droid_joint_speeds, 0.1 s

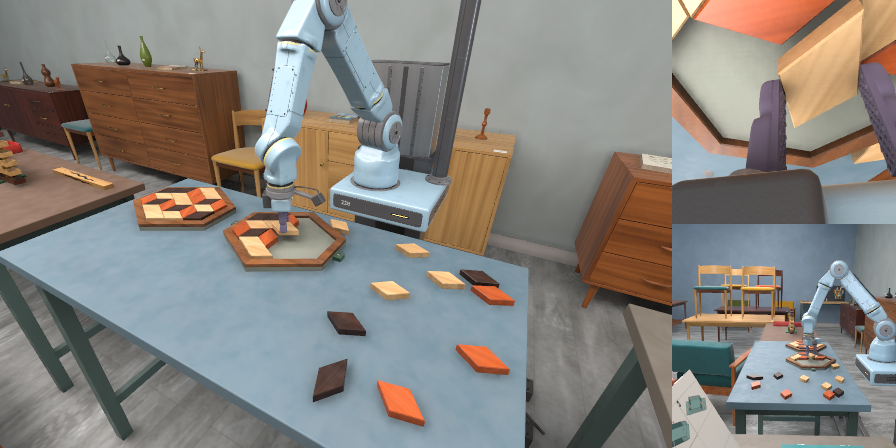R joints 14 35 3 124 -12 25 47, 468 -82 58, 0 0 -100, -87 -50 0, 41. Torso joints 537. Base. Camera 1046 362 469, -78 -40 -49, -47 88 2

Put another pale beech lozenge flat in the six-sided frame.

[-0.10, 0.11, -0.08, 0.03, 0.04, -0.26, 0.13, 0.55, 0.000, 0.000, 0.000, 0.00]
